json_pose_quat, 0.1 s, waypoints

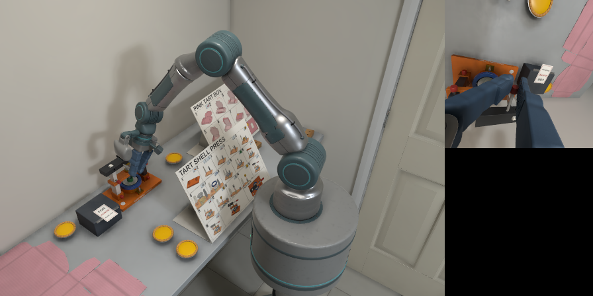R 634 -9 182, 24 27 -93, 30 89 34, 12. Base. Camera -8 939 1119, 24 -76 -60, -96 -30 0
{"arm": {"position": [0.634, -0.009, 0.182], "rotation": [0.098, 0.169, 0.968, 0.156], "gripper": 0.012}, "base": [0.000, 0.000, 0.000]}

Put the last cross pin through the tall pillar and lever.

{"arm": {"position": [0.651, 0.019, 0.171], "rotation": [0.100, 0.173, 0.967, 0.161], "gripper": 0.000}}
